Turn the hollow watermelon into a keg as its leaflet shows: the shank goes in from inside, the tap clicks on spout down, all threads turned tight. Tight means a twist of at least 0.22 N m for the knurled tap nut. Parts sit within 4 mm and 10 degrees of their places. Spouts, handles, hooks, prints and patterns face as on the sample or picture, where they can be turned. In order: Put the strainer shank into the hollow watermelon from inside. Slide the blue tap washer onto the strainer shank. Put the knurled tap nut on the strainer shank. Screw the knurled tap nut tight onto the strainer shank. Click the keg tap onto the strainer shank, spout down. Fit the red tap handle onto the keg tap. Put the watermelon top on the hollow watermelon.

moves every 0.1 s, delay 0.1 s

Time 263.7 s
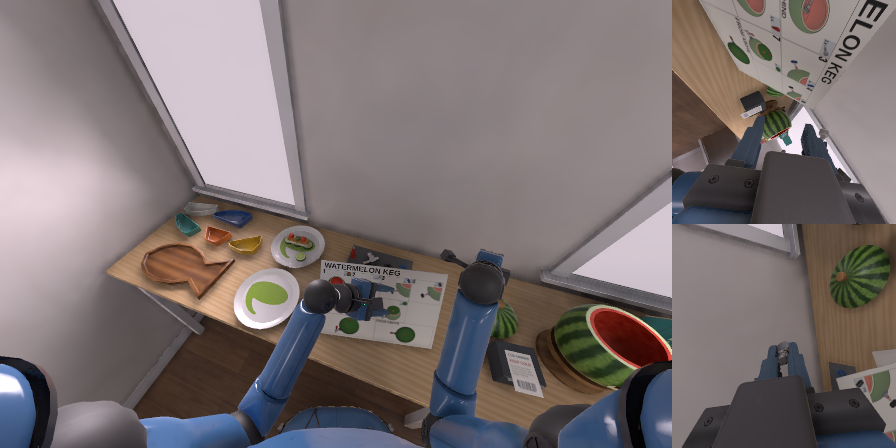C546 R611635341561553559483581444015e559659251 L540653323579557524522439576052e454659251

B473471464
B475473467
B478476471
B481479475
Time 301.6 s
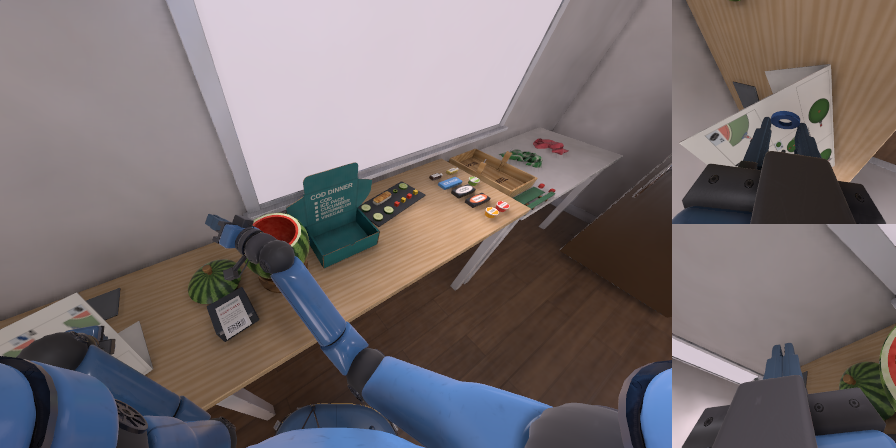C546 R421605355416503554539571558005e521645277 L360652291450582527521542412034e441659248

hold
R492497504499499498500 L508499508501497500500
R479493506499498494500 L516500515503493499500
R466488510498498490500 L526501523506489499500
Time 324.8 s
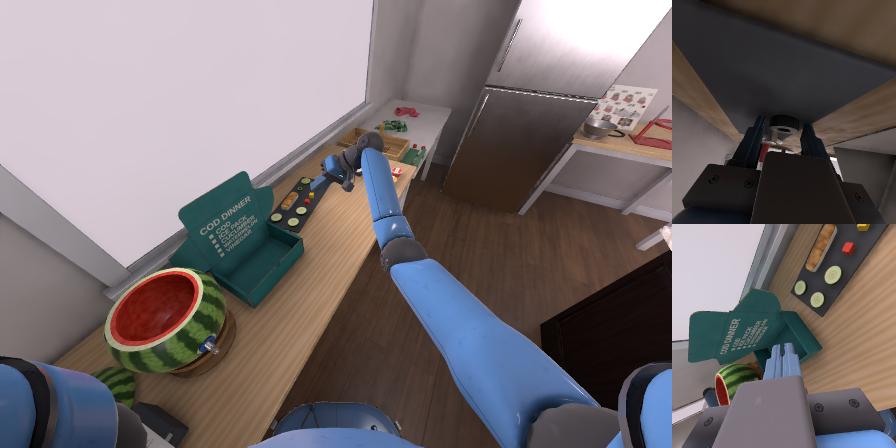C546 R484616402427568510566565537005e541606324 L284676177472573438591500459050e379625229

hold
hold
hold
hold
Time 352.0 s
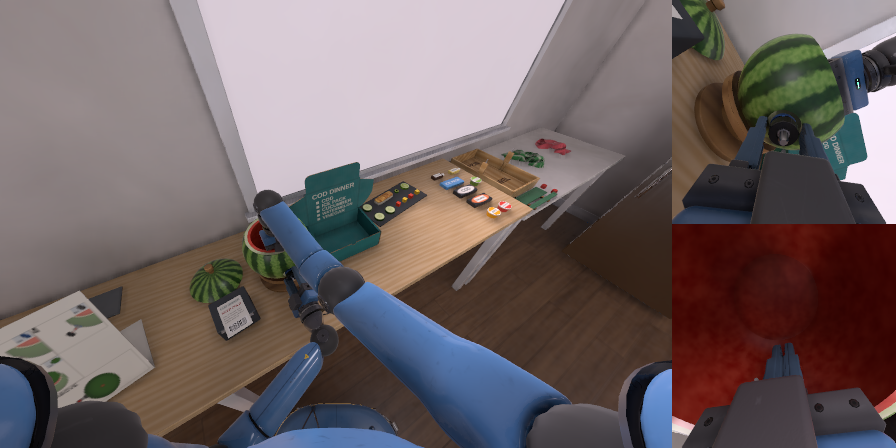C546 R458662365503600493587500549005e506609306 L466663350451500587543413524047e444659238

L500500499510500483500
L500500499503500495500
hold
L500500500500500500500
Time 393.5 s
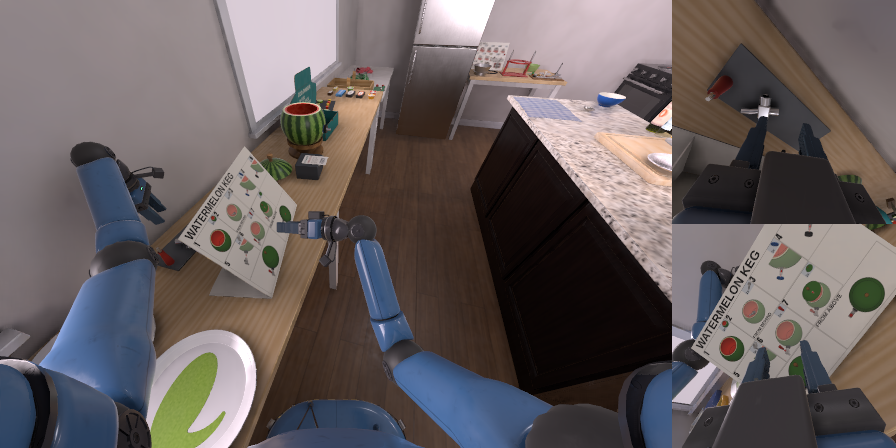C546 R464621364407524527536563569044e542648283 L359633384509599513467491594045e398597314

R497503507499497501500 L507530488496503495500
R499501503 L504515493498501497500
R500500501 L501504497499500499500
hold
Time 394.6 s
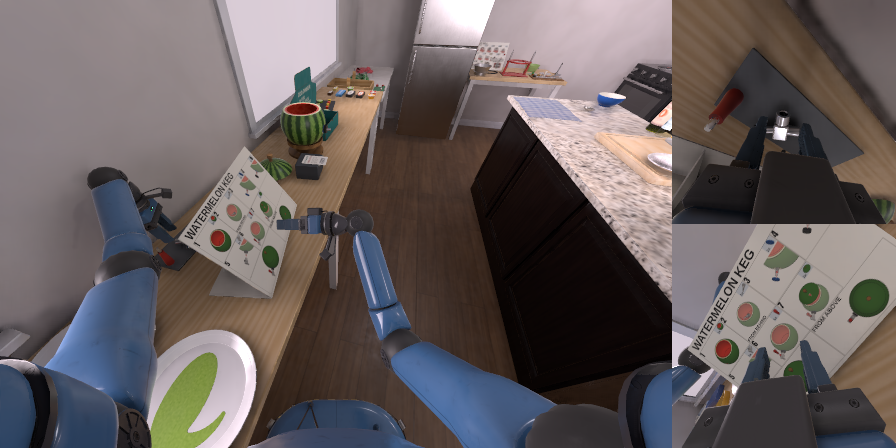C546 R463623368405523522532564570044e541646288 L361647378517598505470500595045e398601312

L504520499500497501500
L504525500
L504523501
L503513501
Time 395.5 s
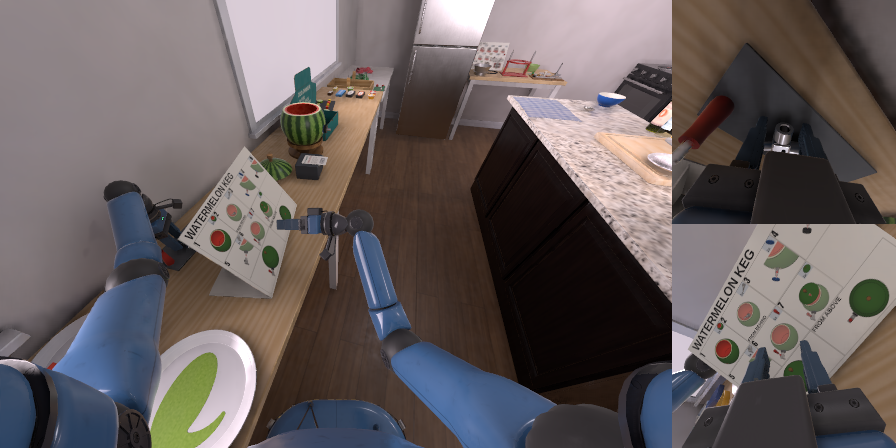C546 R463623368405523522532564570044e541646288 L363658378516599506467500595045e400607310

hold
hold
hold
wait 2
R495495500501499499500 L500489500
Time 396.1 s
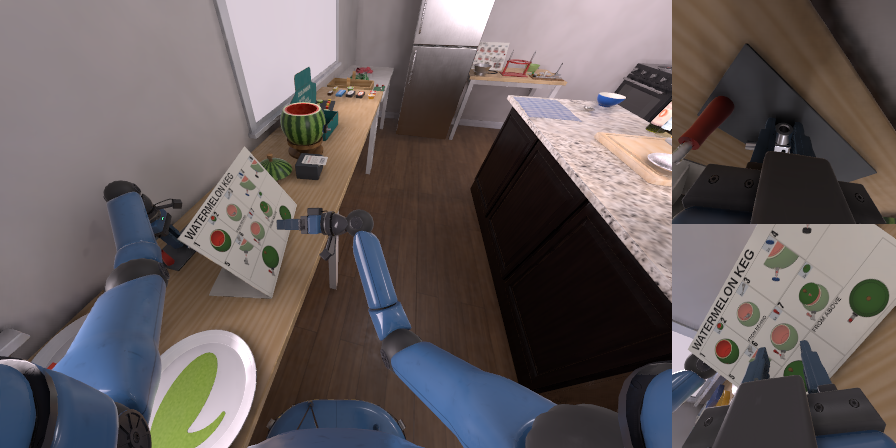C546 R463623368405523522532564570044e541646288 L363658378516599506467500595024e400607310

R489491501501498499500 L500477500
R483486502502497499500 L499469502501500500500
R480483503502496499500 L499468503502500501500
R483484503501496499500 L499475503
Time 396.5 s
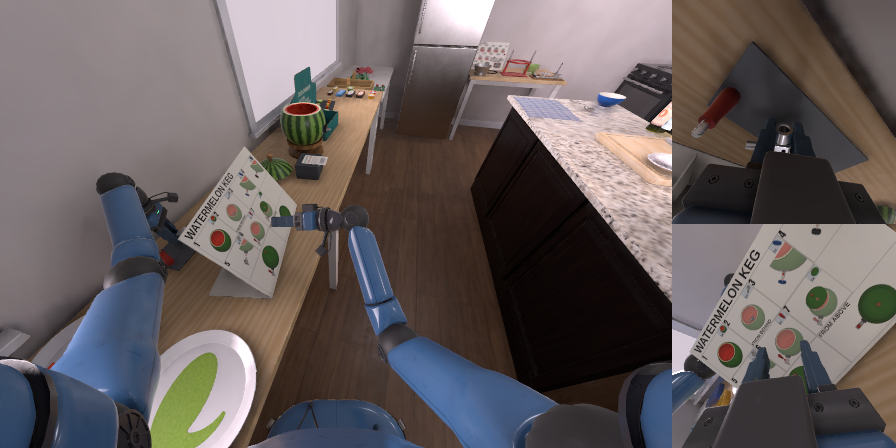C546 R458619369405524520531562572044e538643291 L363649379516599506467499595024e400605311

R488488501501497500500 L499481505502500502500
R494494500501499500500 L497473509505500504500
R498498500 L496460512509501506500
L495450513512501508500
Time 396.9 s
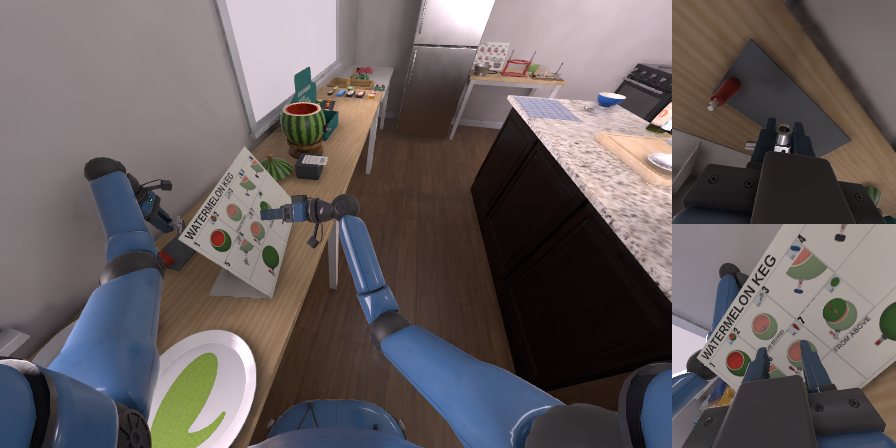C546 R452615369404525516528561574044e535639295 L362638381512599511468493594024e400602312

L494446512513500509500
L495445510513500509500
L496445507514500510500
L497444504514500510500
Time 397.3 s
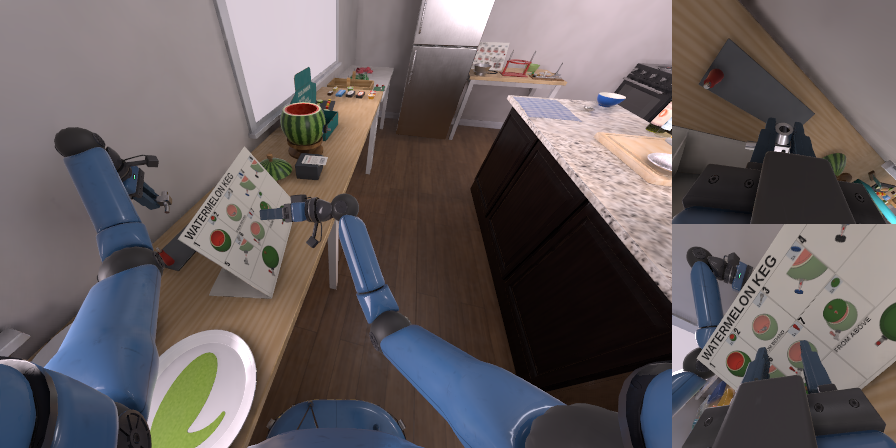C546 R452614369404525516528560574044e535639296 L360615387499595530471471591024e400600313

L498443502513500509500
L498443500513500509500
L499443499513500509500
L499443498512500509500
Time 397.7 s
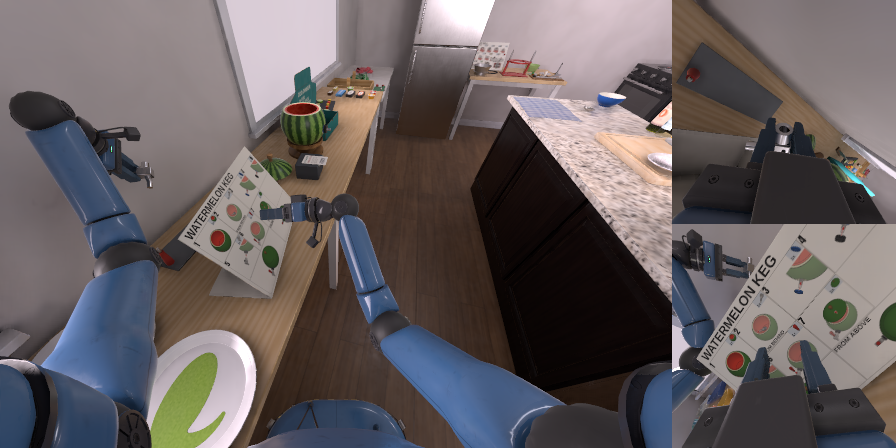C546 R452614369404525516528561574044e535639295 L359590388485586549477449583024e399597314

L500443496512500508500
L500443495512499508500
L501444494511499508500
L502443494511500508500
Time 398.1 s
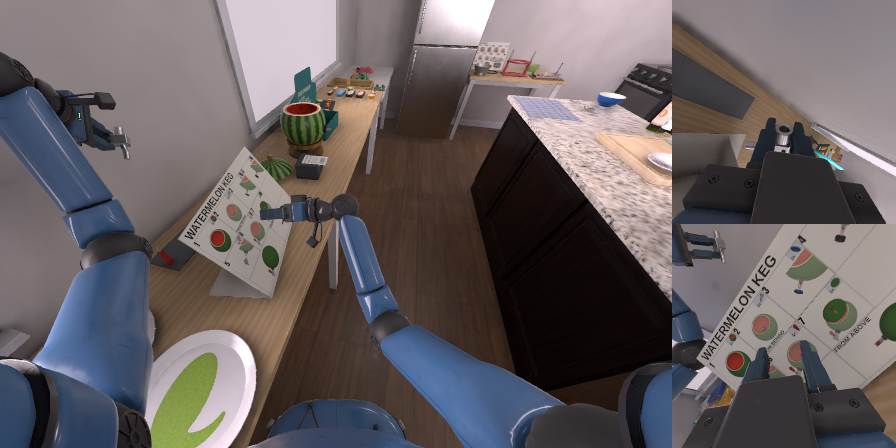C546 R452614369404525516528561574044e535639295 L359564387475573564484432571024e397590315

L503445493511500508500
L503455494509500506500
L502466496506500504500
L501475497504500503500
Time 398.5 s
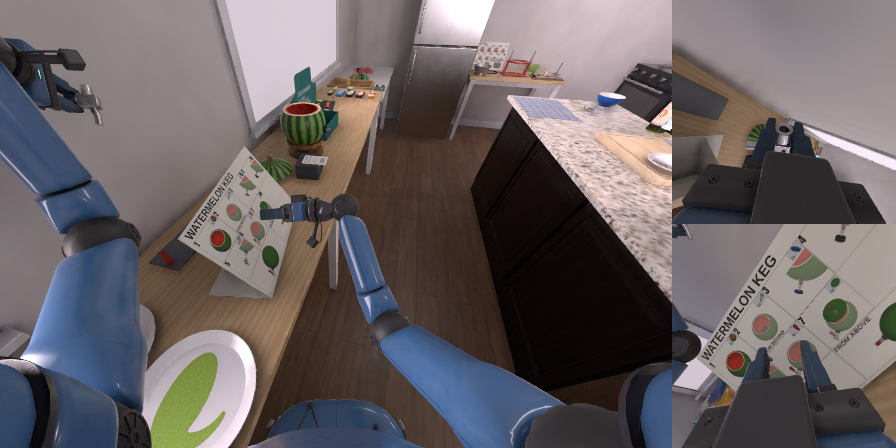C546 R452614370404524516528560574044e535639295 L360541384467559574492420560024e396581317

L501481497504500503500
L502480497504500503500
L503477496504500503500
L502485497
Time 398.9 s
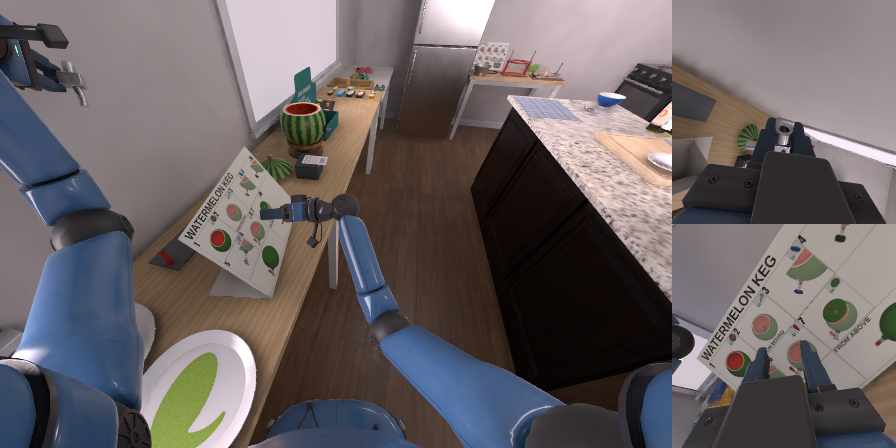C546 R452614369404525516528561574044e535639295 L360531382464552577496416555024e396577317

L501495499
hold
R500500500
hold
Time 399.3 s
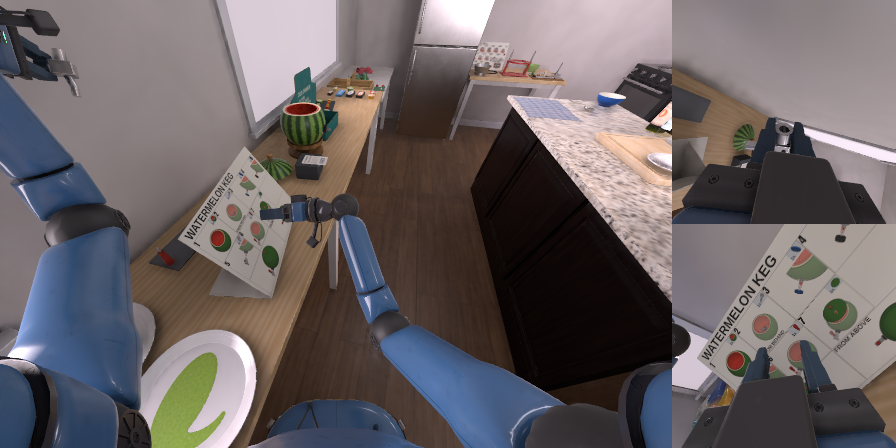C546 R452614370404525516528560574044e535639295 L361527382464550578497415553024e395574317

R501495500e500495500 L500495499e500496500
R501487499e500488500 L501487499e500489500
R500480499e500482500 L501479499e500481500
R500475499e499479502 L501475499e500476500
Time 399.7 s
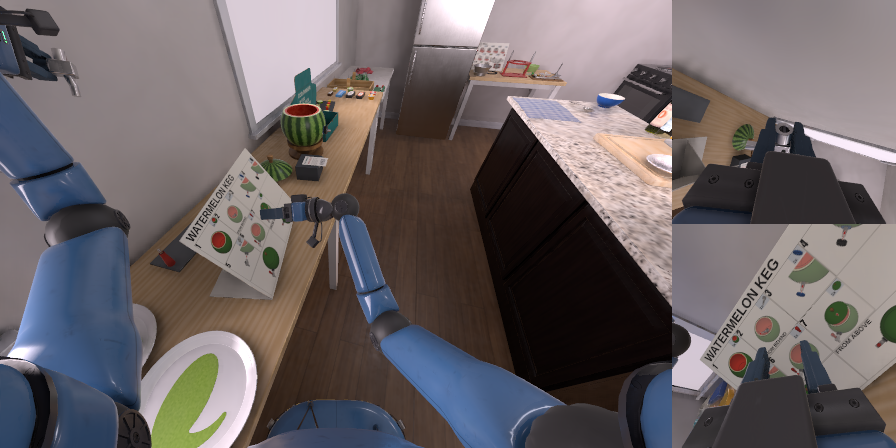C546 R452614369404524516528561574044e535639295 L361527382464550578497415553024e396574317

R500476500e499479502 L500476499e500477500
R500480500e500480500 L500479499e500481500
R500481500e500480499 L500480500e500481500
R500480499e500480500 L500480500e500481500
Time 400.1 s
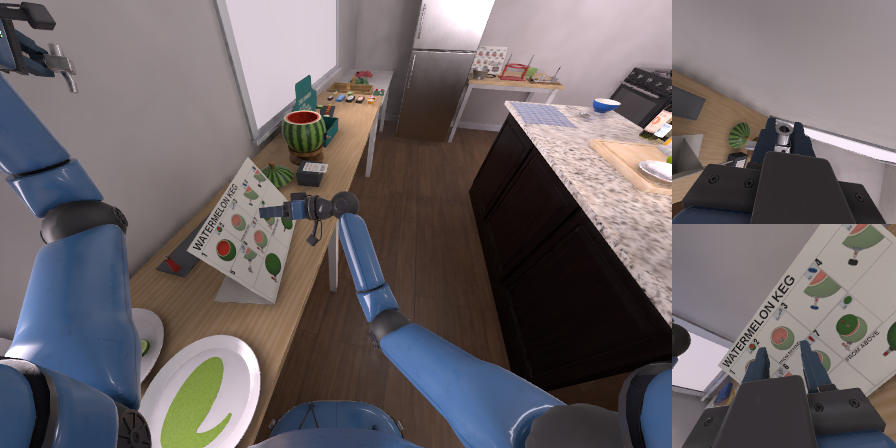C546 R452613370404525516528560575044e534638296 L361526382464550578497415553024e395573317

R501483499e501482499 L500483499e500484500
R501489499e501485497 L500489499e500491500
R500496500
hold
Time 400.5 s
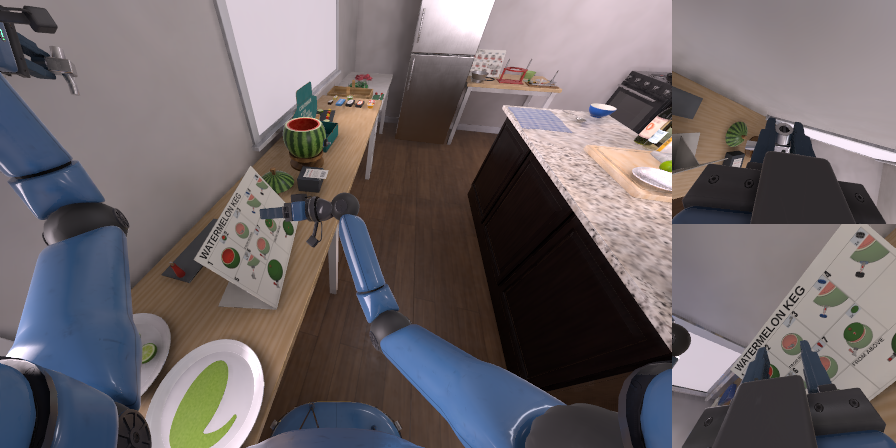C546 R452614369404525516528560574044e535639295 L361527382464550578497415553024e395574317

hold
hold
hold
hold
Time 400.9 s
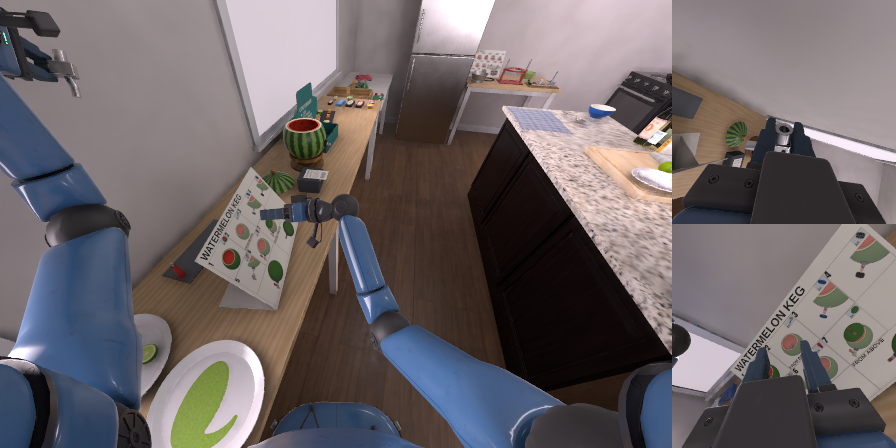C546 R452615369404525516528561574044e535639295 L361528382464550578497415553024e396575317

B501498501
B503496502
R501500500 B506494504
B507492505
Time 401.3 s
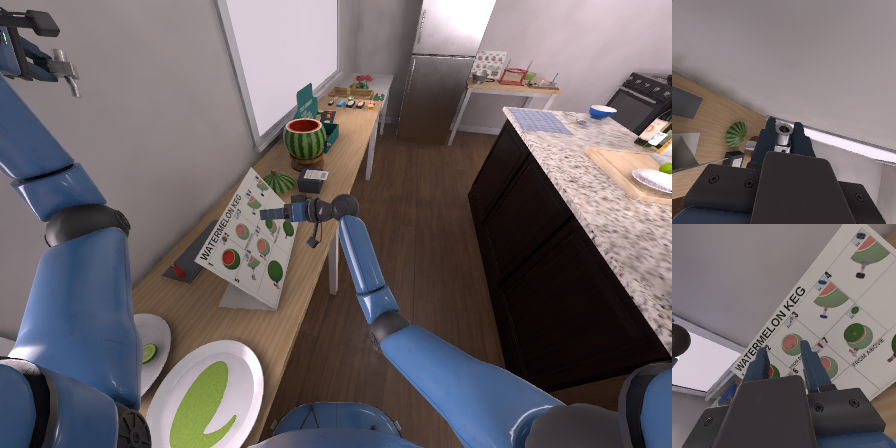C546 R452614370404525516528560575044e535639295 L361528382464550579497415553024e396575317

B509490506
B511488507
B512486508
B513484509
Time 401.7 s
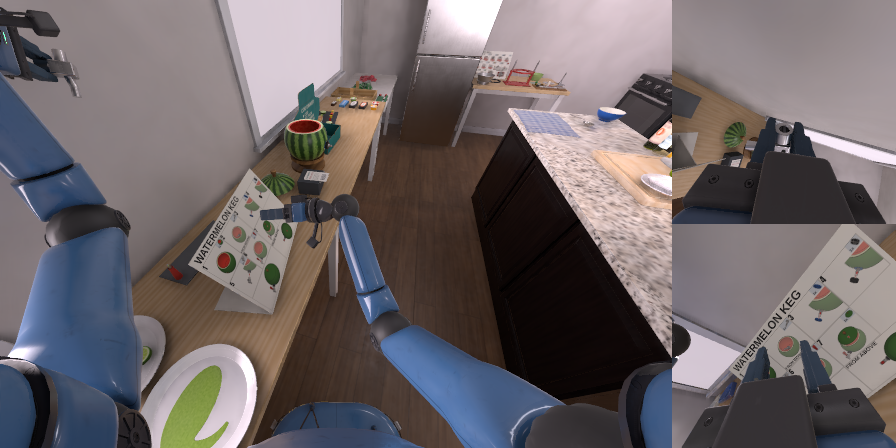C546 R452615369404525516528560575044e534639295 L361528382464550578497415553024e395575317

B515482510
B517481512
B519479513
B520477514
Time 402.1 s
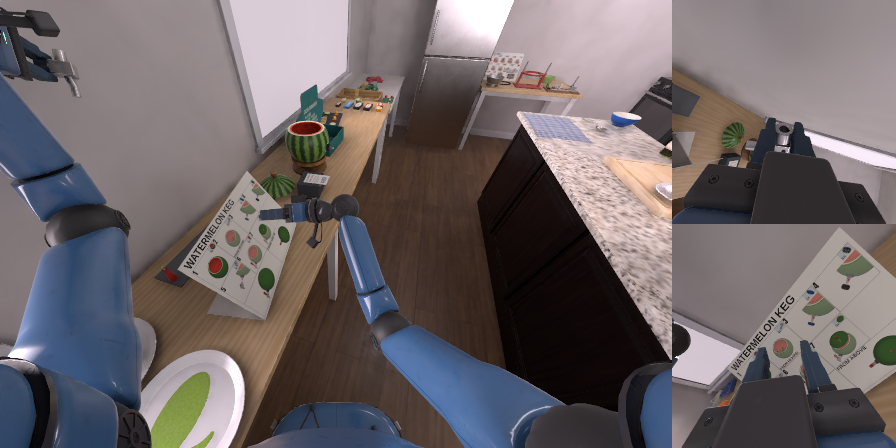C546 R452614370404525516528560575044e535639296 L361528382464550579497415553024e396575317

B522475515
B523474515
B524473516
B526471517
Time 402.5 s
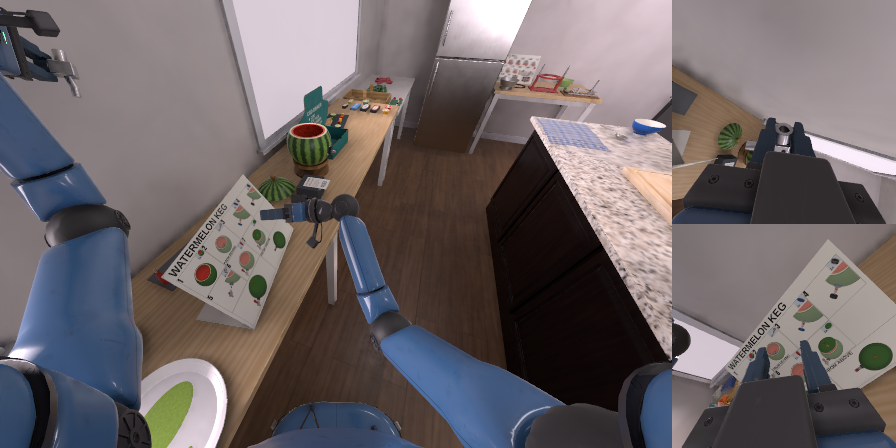C546 R452615369404525516528560574044e534639294 L361528382464550578497415553024e395575316

B527470518
B528468519
B529467520
B531466521
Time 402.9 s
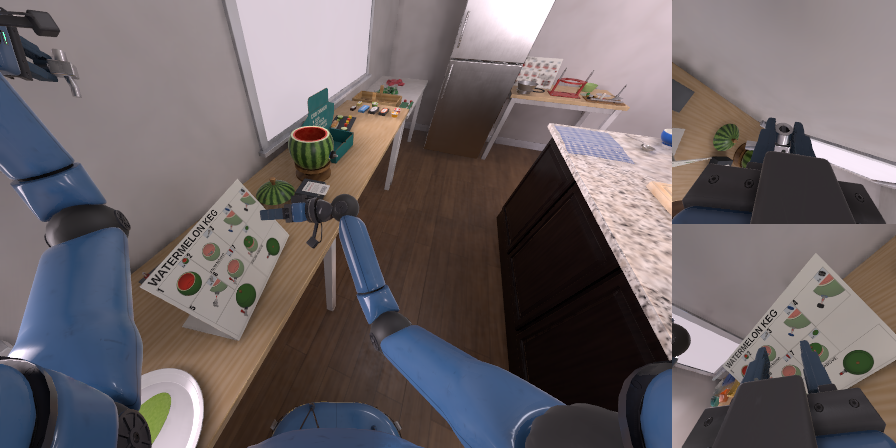C546 R452615369404525516528560574044e534639293 L361528382464550578497415553024e394575316

B531465521
B532464522
B533464522
B534463523
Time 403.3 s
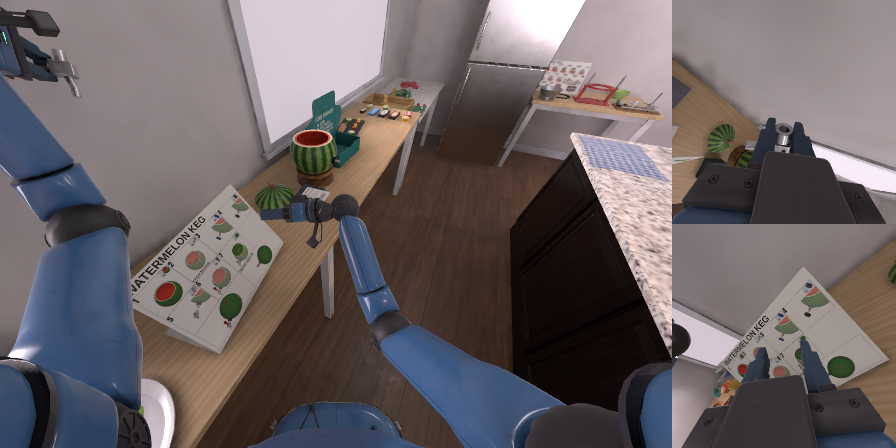C546 R452614369404525516528560574044e533639293 L361528382464550578497415553024e394575316

B534462523
B535461523
B535460523
B535460524
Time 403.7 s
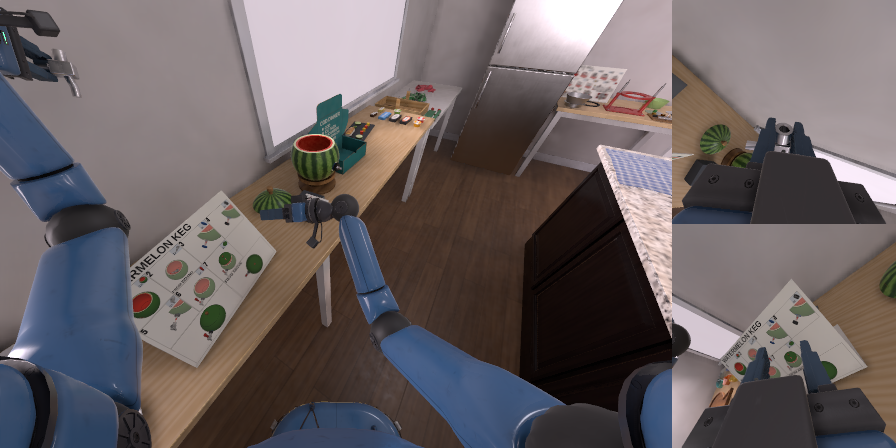C546 R452614369404525516528560575044e533639293 L361528382464550578497415553024e394575316

B536460525
B537460525
B536460524
B536460524
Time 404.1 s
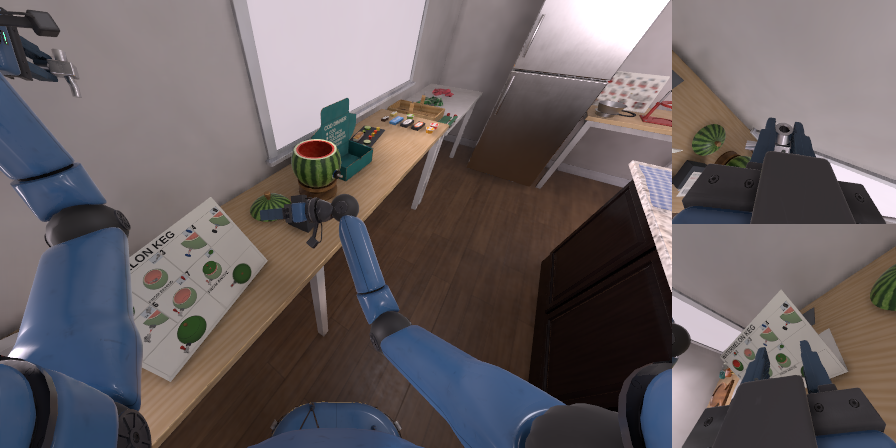C546 R452614370404524516528560575044e535639296 L361527382464550579497415553024e395575317

B536459524
B536459524
B536460524
B536461524
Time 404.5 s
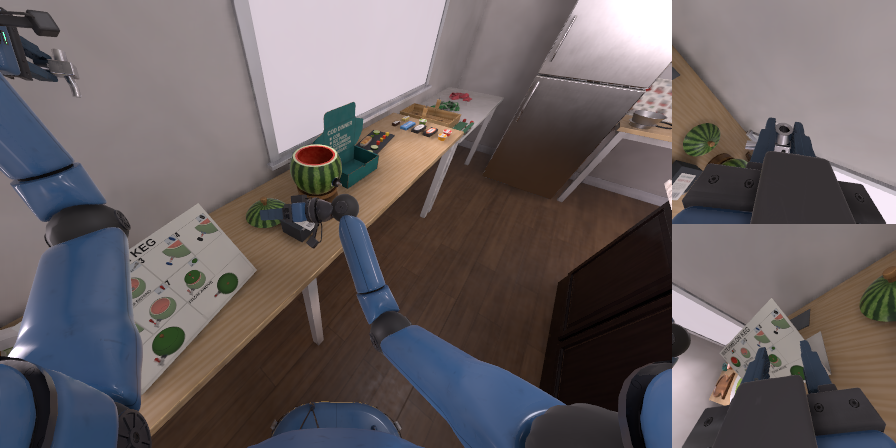C546 R452614369404525516528560575044e533639293 L361528382464550578497415553024e394575316

B535461524
B534462523
B533463523
B533463522
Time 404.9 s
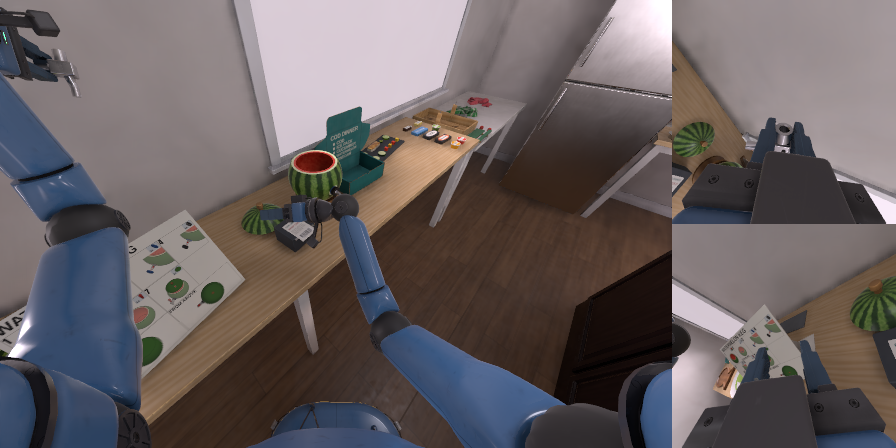C546 R452615369404525516528561574044e535639295 L361528382464550578497415553024e395575317

B533463522
B532464521
B530466520
L500500500 B529467520
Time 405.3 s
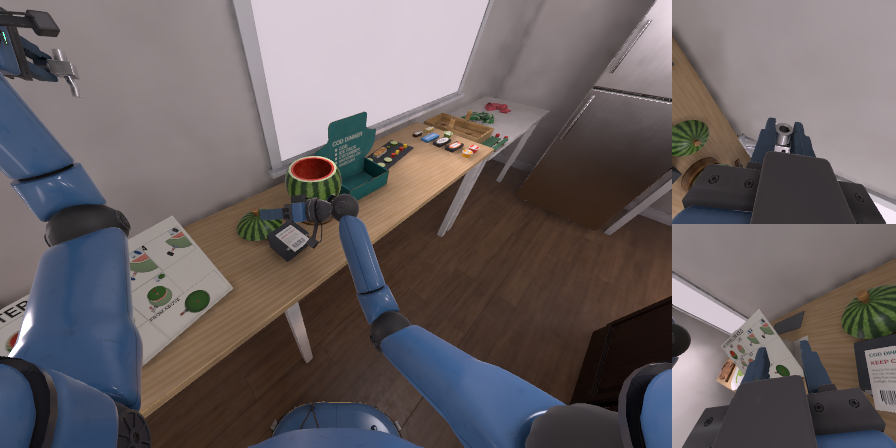C546 R452614369404524516528561574044e533639293 L361528382464550578497415553024e394575316

B528468520
B527469519
B526471517
B525472516
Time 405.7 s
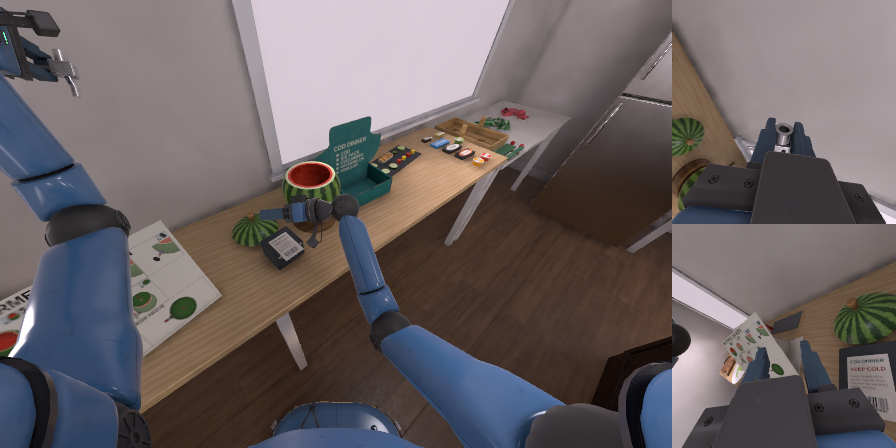C546 R452614369404525516528560574044e534639294 L361528382464550578497415553024e394575316

B524474516
B522475515
B520477514
B519479513
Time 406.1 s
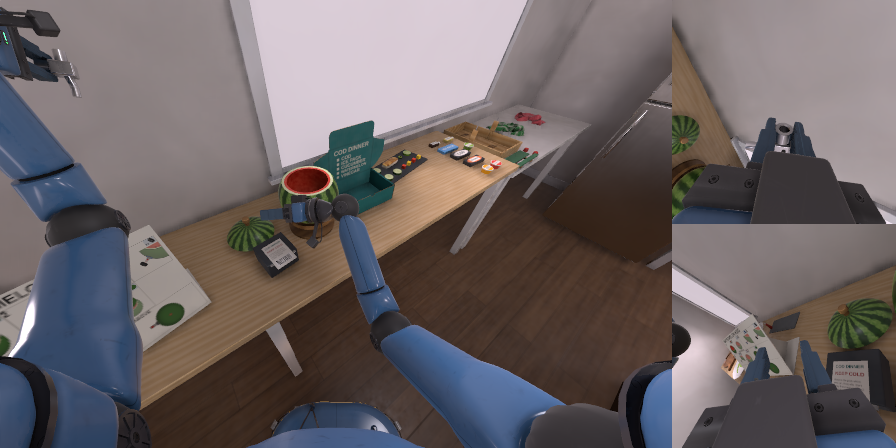C546 R452615369404525516528561574044e534639294 L361528382464550578497415553024e394575316

B518480512
B516482511
B514484509
B512486508
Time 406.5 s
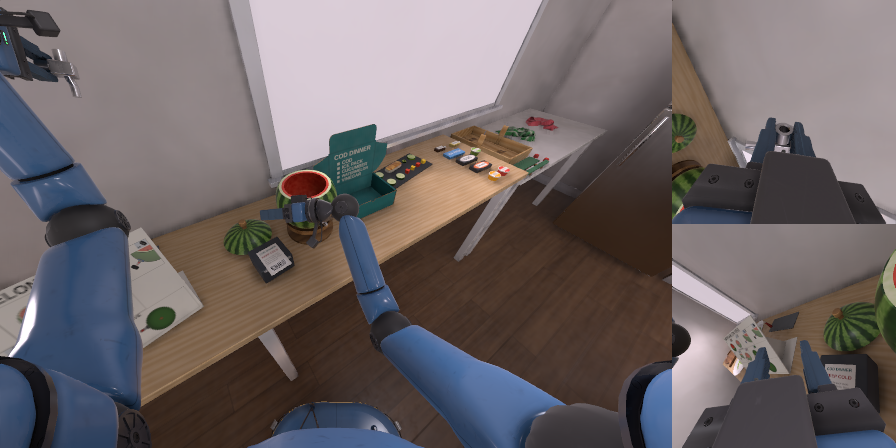C546 R452615369404524516528561574044e534639294 L361528382464550578497415553024e395575316

B510487507
B509489507
B507492505
B506494504
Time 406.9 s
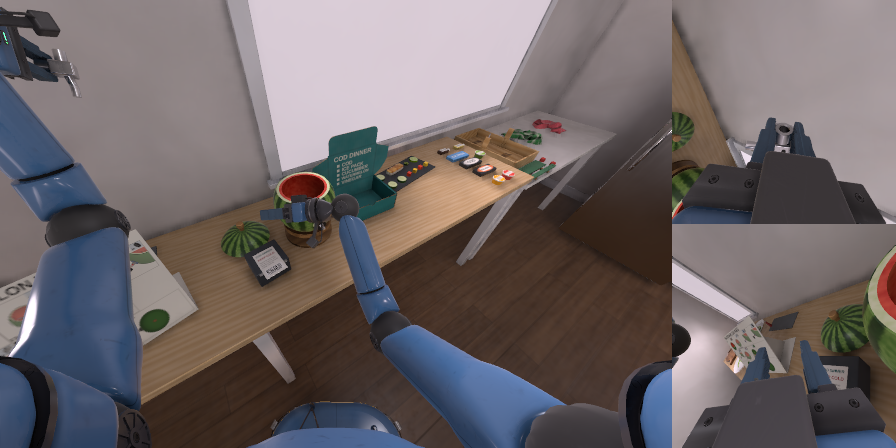C546 R452614369404524516528561574044e534639295 L361528382464550578497415553024e395575317

B504496502
B502497502
hold
hold
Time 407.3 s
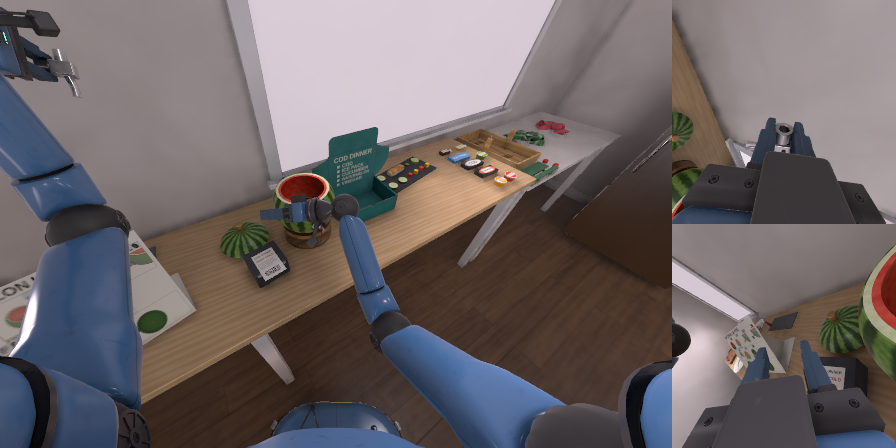C546 R452615369404525516528561574044e535639295 L361528382464550578497415553024e395575317

hold
hold
hold
hold
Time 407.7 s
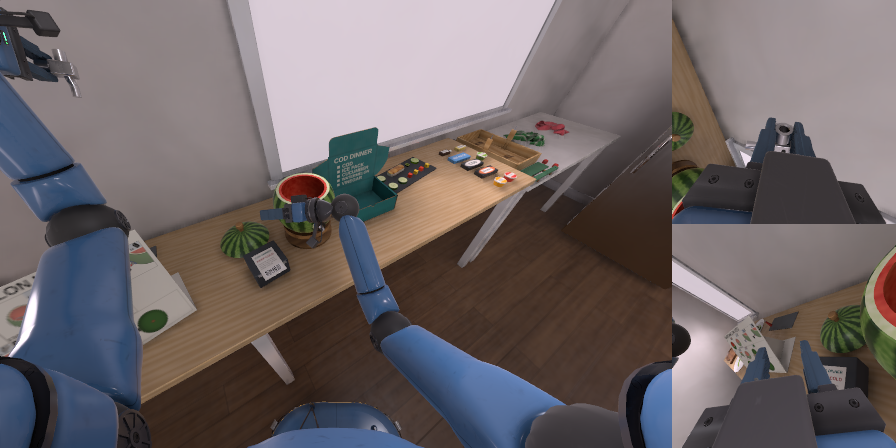C546 R452614369404525516528560575044e535639295 L361528382464550578497415553024e396575317

hold
hold
hold
R495507499498499499500 L505508500500502501500
R490516498496498497500 L511518502501504501500
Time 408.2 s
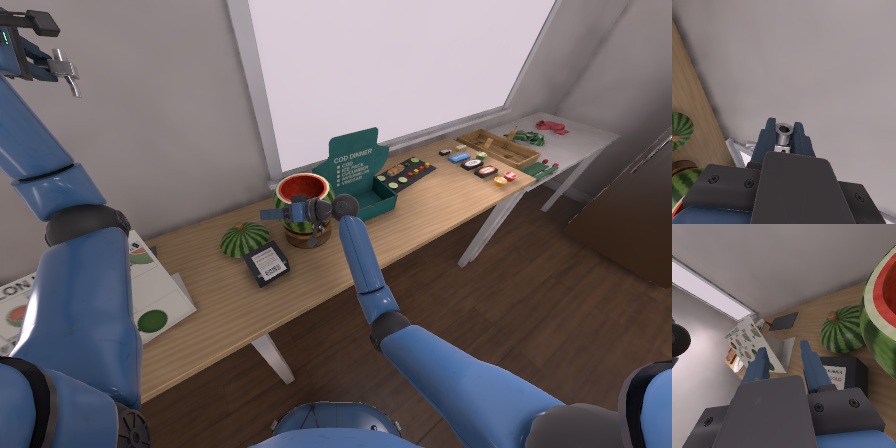C546 R452614369404525516528560574044e535639295 L361528382464550578497415553024e395575317

R483525498493497495500 L517530503501507501500
R479531497491496494500 L522538503501510502500
R483527497492497495500 L524543502500510502500
R488518497494498496500 L525544500499510501500
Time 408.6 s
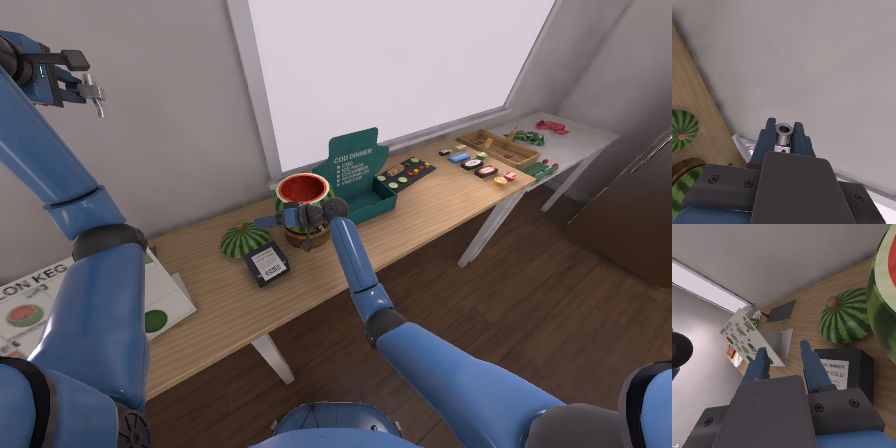C546 R445625369406532509529566569044e531637296 L368540383471548583505415552024e398589316

R495509498 L527544499499511500500
L528543499498511500500
L528544498497510500500
R500499500 L528544497497510499500
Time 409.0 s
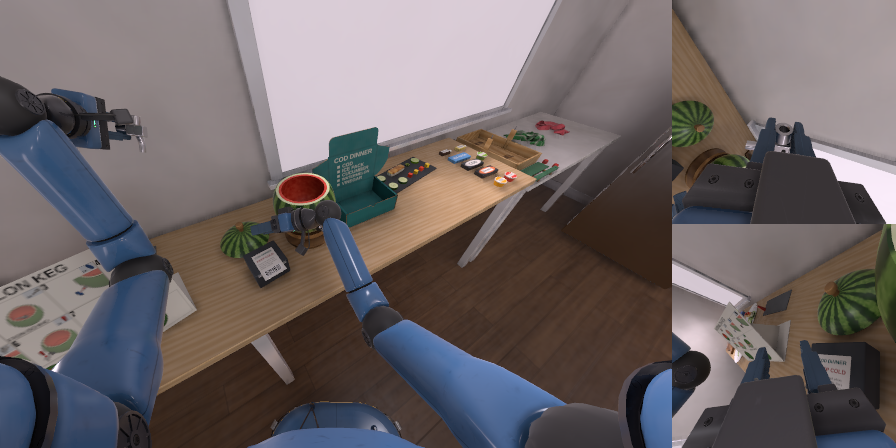C546 R442630368407536505530569566044e530636297 L379560383483549585514416552024e403607312

L527544497497510498500
L527544497496510497500
L528544496496510497500
L528544495495510496500
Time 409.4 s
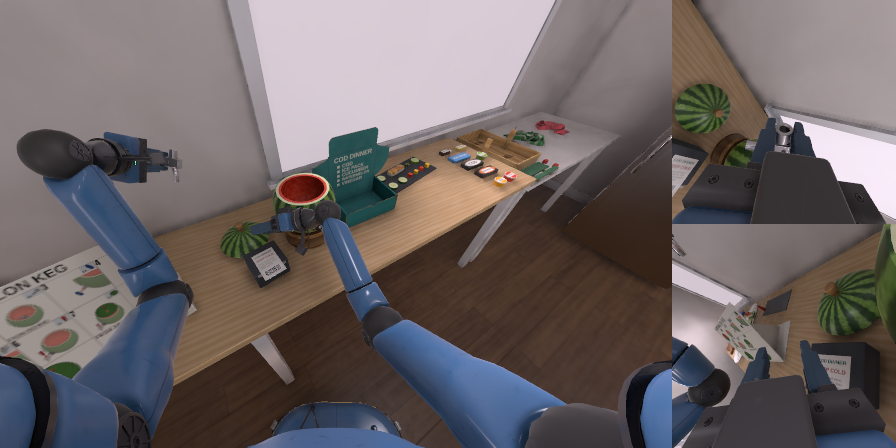C546 R442630368407536506530568566044e530636297 L392580382498554584520418553024e410622305

L528544495495511496500
L529543494494511496500
L529543493494510495500
L528543493494510494500
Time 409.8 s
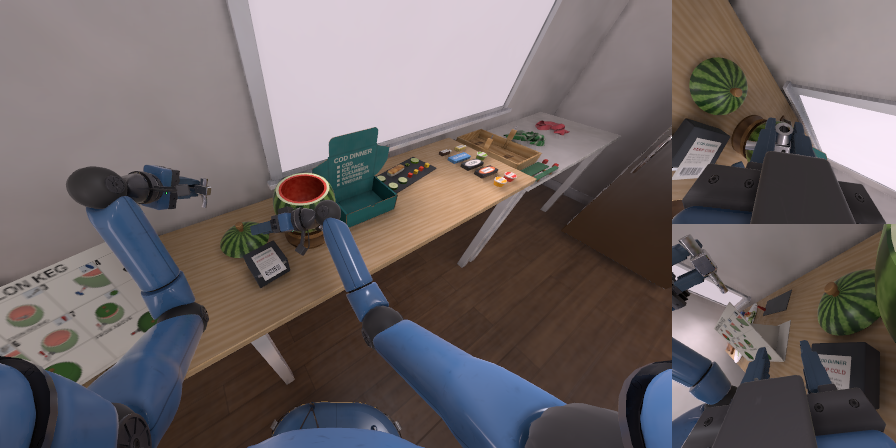C546 R442630368407536506530568566044e530636297 L403598380512559580524420555024e417634298

L528544493493510493500
L529543492493510493500
L529542491493510493500
L527540491493509493500
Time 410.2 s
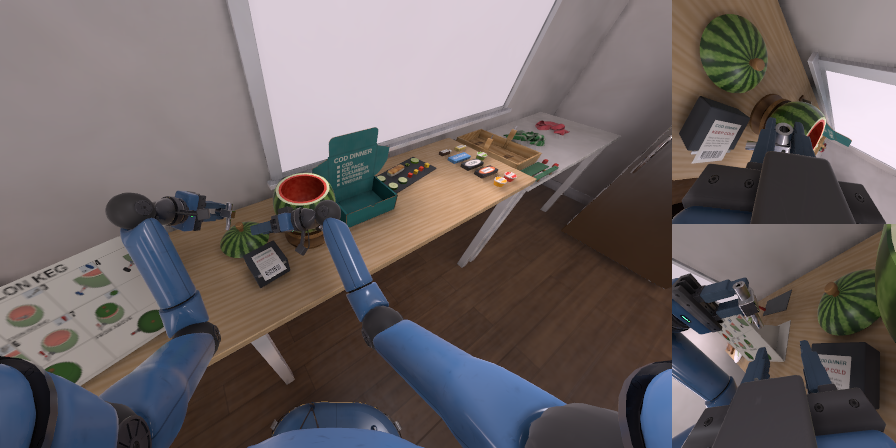C546 R442630368407536506530568566044e530636297 L417620376532565569526424560024e423642290

L521531492494507494500
L514520494496505496500
L507510497498503498500
hold
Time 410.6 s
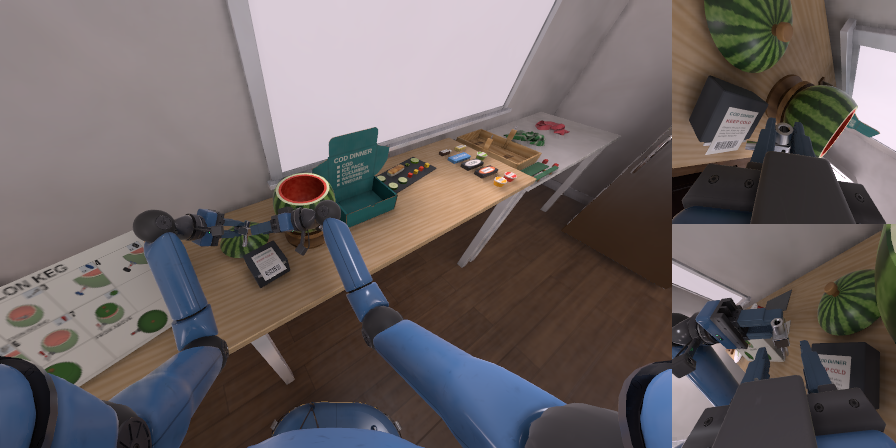C546 R442630368407536506530568566044e530636297 L427634373544567559526427563024e428647284

hold
hold
R495502500499499499500
R489504500
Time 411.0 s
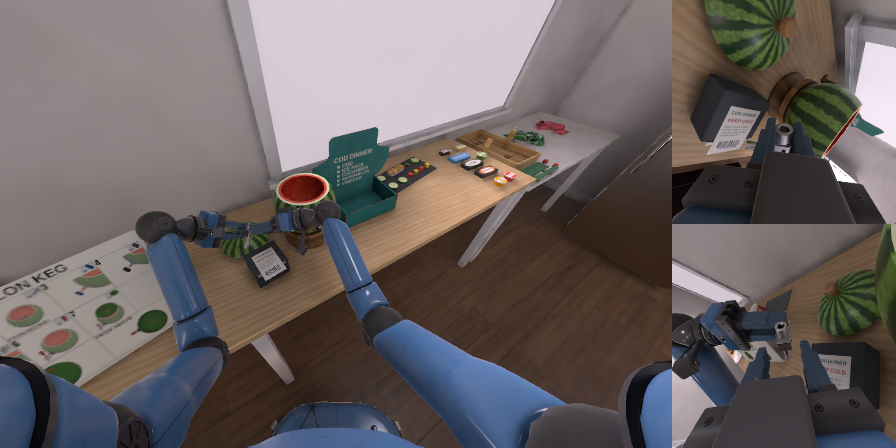C546 R442630368407536505530569566044e530636297 L427635373545567558526427563024e428647284

R483506500499499498500
R479508501499500498467
R482507501
R488505500
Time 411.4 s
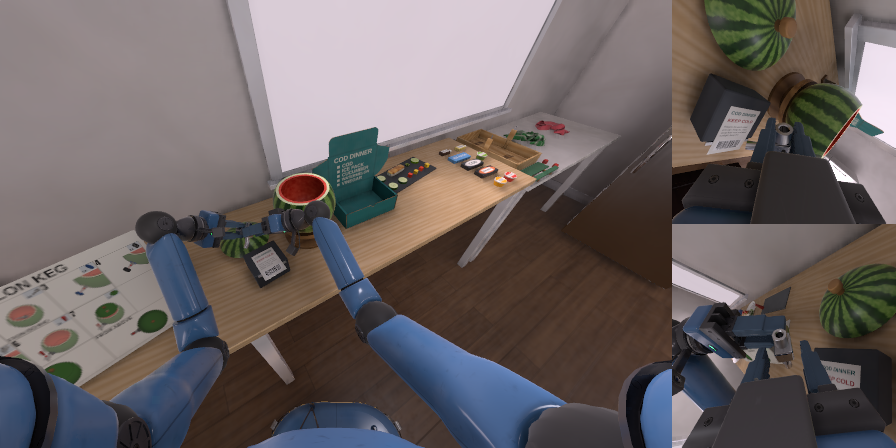C546 R434634368408538504531569565044e526633299 L427635373545567558526427563024e428647284

R495502500500500500500
hold
R500500500
hold
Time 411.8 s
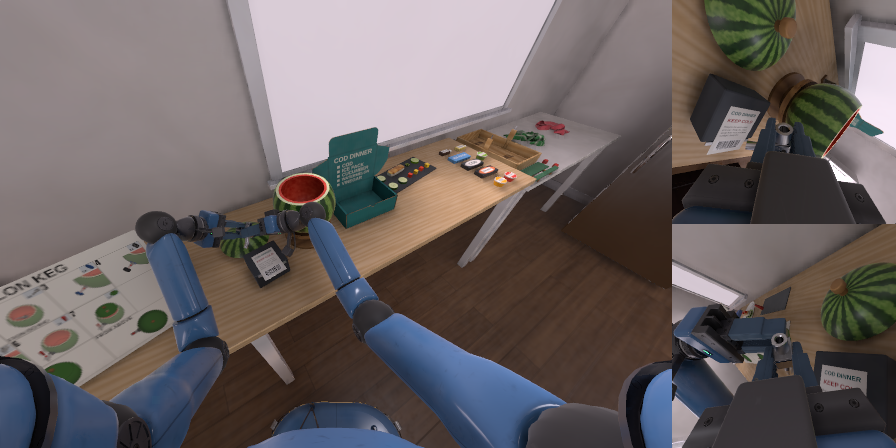C546 R432634368408538504531569565024e524632299 L427635373545567559526427563024e428647284

hold
L500499499500500500520
hold
hold
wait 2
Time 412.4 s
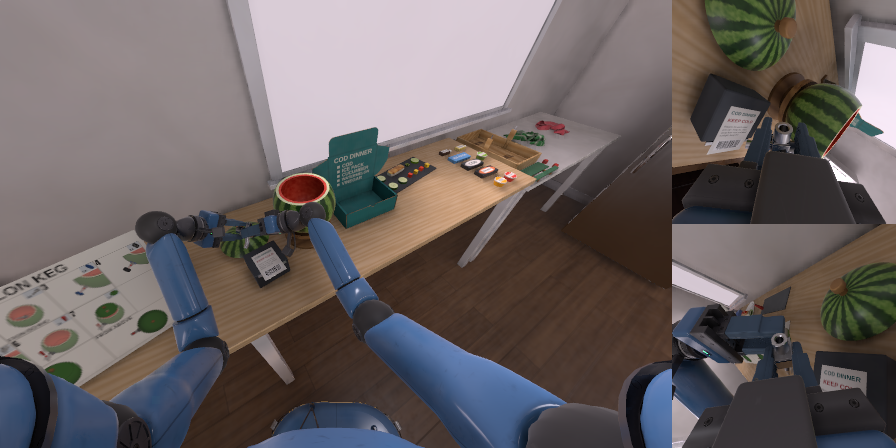C546 R432635369408538504531569565024e524632299 L427635373545567559526427563041e428647284

hold
R505499500503501499500 L495497499
R515499502507503498500 L487493497
R525499503510505496500 L485489501499501502494
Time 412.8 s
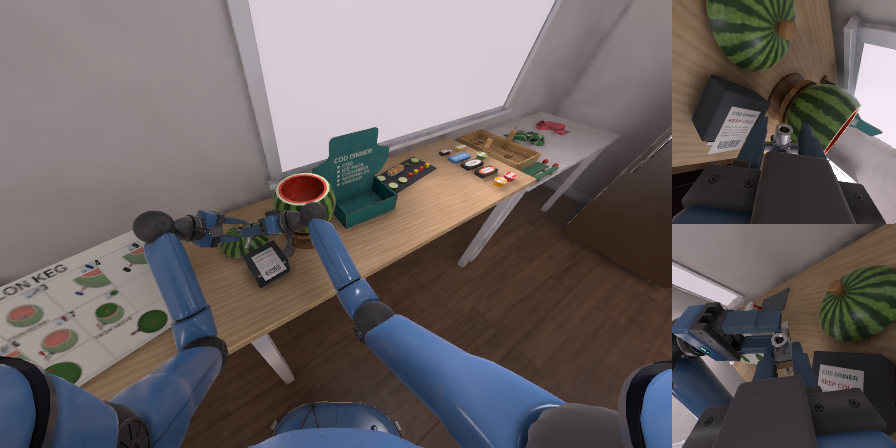C546 R433634369408539506533566567024e525633298 L425634373545567559526427563044e427647284

R532499504513507495500 L492485510498503506500
R536499505514509494500 L505484522498504511484
R538499504513510494500 L520486532498505514500
R539498504513510493500 L530486537497506515476
